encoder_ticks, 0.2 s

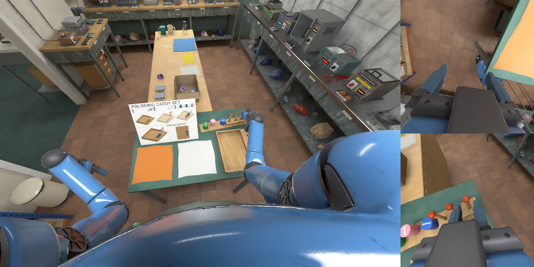R joints 27 19 75 13 -45 -17, 665 -472 130, 74 -19 -64, -25 -97 0, 29. L joints 40 15 100 0 -115 -40, 410 492 156, 0 0 -100, 0 -100 0, 94. Torso joints 836. Base. Head -12 57. Camera 98 -15 869, 53 -11 -84, -21 -98 0
2354,2261,2905,2198,1532,1853,29,2503,2214,3191,2048,739,1593,94,836,0,0,2048,1911,2697

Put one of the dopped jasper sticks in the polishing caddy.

2352,2278,2824,2213,1594,1833,29,2503,2214,3191,2048,739,1593,94,836,0,0,2048,1912,2697
